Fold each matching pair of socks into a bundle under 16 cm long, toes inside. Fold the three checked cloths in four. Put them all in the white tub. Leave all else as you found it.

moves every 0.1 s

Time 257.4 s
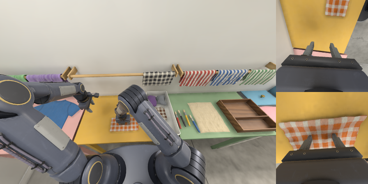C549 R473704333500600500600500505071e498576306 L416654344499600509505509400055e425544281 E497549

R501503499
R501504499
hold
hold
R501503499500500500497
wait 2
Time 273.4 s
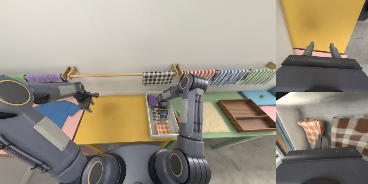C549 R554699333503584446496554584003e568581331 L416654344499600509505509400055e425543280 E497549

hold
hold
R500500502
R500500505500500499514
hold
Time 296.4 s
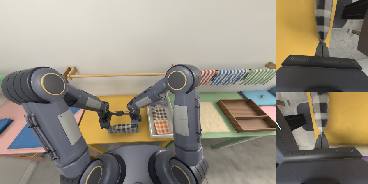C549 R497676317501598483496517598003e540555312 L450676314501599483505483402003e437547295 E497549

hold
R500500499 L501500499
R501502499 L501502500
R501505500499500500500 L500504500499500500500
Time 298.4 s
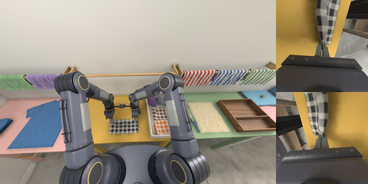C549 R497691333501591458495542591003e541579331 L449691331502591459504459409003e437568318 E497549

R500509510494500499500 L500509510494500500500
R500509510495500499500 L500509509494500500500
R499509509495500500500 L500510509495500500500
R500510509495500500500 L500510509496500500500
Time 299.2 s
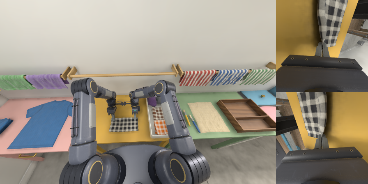C549 R496700341502584445496555584003e539596337 L448700339502584446504446416003e439584327 E497549

R500505504498500500500 L500505504
R500503502 L500503502499500500500
hold
R501499500500500500500
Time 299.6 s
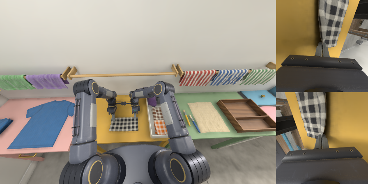C549 R496701342502583444496556583003e538599338 L448701340503583444504444417003e439587329 E497549

hold
hold
R500500499500500500513 L501499499500500500513
hold
R500499499
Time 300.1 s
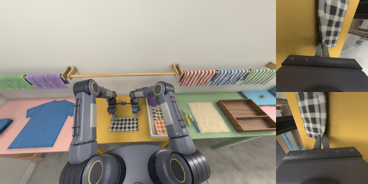C549 R496701343502583444496556583014e538599338 L448701340503583444504444417005e439587329 E497549

hold
hold
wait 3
R501500503502500500500 L500500504502500500500
R501499509504500500500 L500499509504500500500
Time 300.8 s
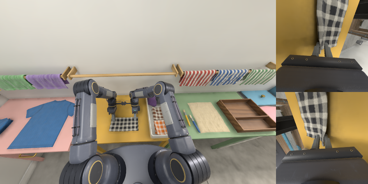C549 R496701343502583445496555583016e538599338 L448701341503583445504445417016e439587329 E497549

R500498515508500500500 L499498515508500500500
R500495517511500500504 L499496517511500500504
R499487512514500500500 L497489512513500501500e501478490
R498480507515500501509 L495481506515501501509e500468484
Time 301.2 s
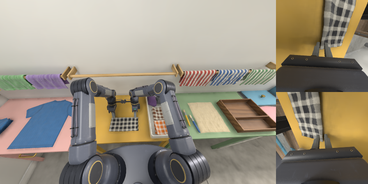C549 R496699349502590457496543590016e538592336 L448699347502590457504457410016e439582326 E497549

R496475503515500501500 L492475501516501501500
R495474502515501500513 L490472500515500500513
R493479500511506499500 L491474499510500500500
R493486498506512499504 L491478497506500500506
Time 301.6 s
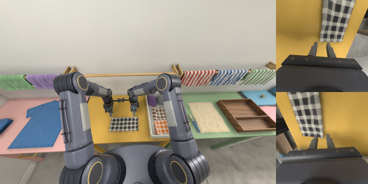C549 R494689351501597476499524597029e538578330 L444689348501597476504476403031e436567317 E497549

R493490497504515499500 L491481495503500501500
R493491496504515499505 L491482493503500501507
R493491494503515499500 L492484492503500500500
R493492493503515499504 L491485491503500500506
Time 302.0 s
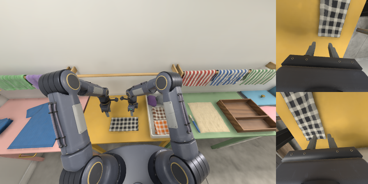C549 R490685349498598482521518596038e536572326 L440681346501598481504481402044e434560310 E497549

R492493494504515499500 L491486491503500500500
R492494493504515499504 L492486490503500500507
R492494493504515499500 L492486489504500500500
R493495492503514499505 L492487489504500500506
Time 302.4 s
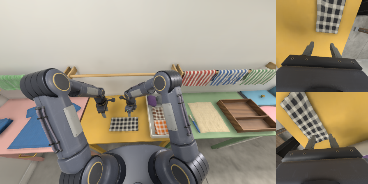C549 R487683347496599488542513590046e532567321 L436676342501599486504486401057e431554303 E497549

R493496492503515498500 L492487489503500500500
R493497493503515498504 L492486489503500501507
R492498493504515499500 L492486489503500501500
R493498493504515499500 L492486489503500500506
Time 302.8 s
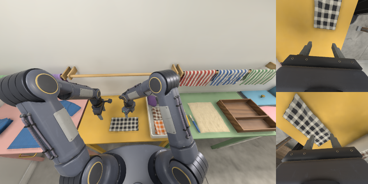C549 R484682344496600493561507579055e526564316 L433670338500600491504491400070e429549295 E497549

R493498493503515499500 L492486489502500500500
R494499494501515499505 L492486488502500500506
R494500494500515499500 L493486488
R494500494501515499500 L493486488501500500505
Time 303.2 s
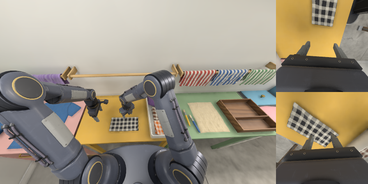C549 R480682342497600497577504564060e521562312 L429664333501600494504494400082e427545286 E497549

R494500494501515499500 L493487487501500500500
R494500493500515499504e486499490 L493487487502500500506
R494500494500516499500 L493486486
R494500494501515499500 L493486486501500501506
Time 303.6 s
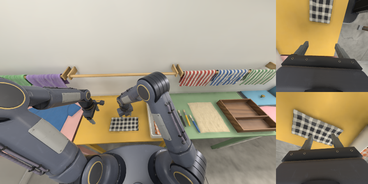C549 R478682339498600498589503545064e515562308 L426659328501600496504496400093e425542277 E497549

R494500494501515499500 L493487485501500501500
R494500493501515500504 L493487486502500500506
R494500494501515500500 L493487485
R494501494500515499500 L493487485501500500504
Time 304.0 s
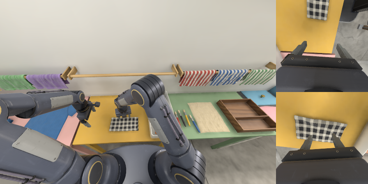C549 R475682338499600499596501526068e510562304 L423654323500600498504498400104e424540267 E497549

R495501495500514499500 L494488486
R496501495500512499500 L495490488501500500500
R498500496501508500500 L497493491
R499500497501505500503 L499495494
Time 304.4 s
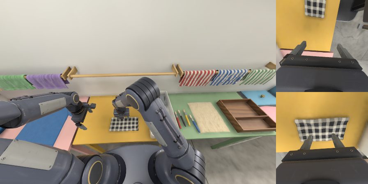C549 R473683336500600500600500507068e507562301 L420650318501600500504500400108e423539259 E497549

L500497497
hold
hold
hold
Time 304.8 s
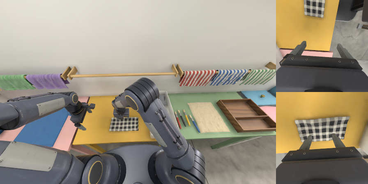C549 R472683335500600500600500505071e506562301 L419649317501600500504500400108e423539258 E497549

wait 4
L502499498
hold
hold
hold
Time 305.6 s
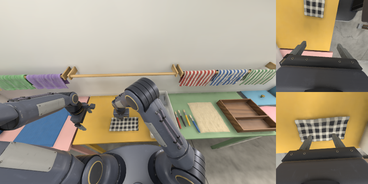C549 R472683335500600500600500505071e506562301 L420649317501600500504500400108e423539258 E497549

R500503499
R500507498500501500500
R501513498
R501519498500501500500
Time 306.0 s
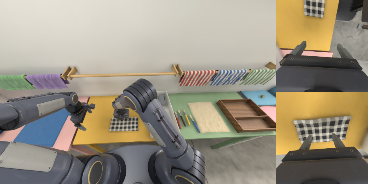C549 R472686335500600500600500504071e505564301 L420649317501600500504500400108e423539258 E497549

R501524497
R500526496500501501500
R500524497500501501500
R500521497500501500500
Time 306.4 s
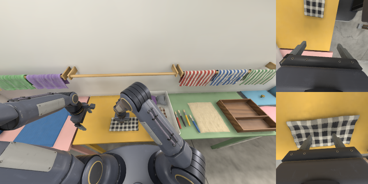C549 R472698334500600500600500503071e501571305 L420649317501600500504500400108e423539258 E497549

R501514498500501500500
R501509498
hold
hold
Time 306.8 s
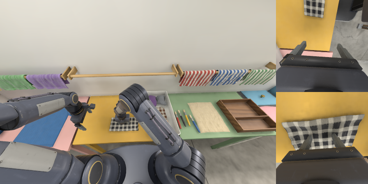C549 R472701334500600500600500502071e499574306 L420649317501600500504500400108e423539258 E497549

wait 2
R501501499
R501503499
R501504499
R501503500
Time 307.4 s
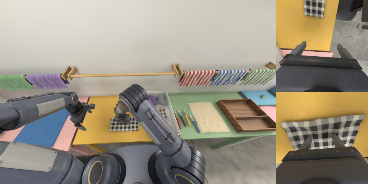C549 R472702334500600500600500502071e499575306 L420649317501600500504500400108e423539258 E497549

R501503500
R501503499
R501503499
R501503499
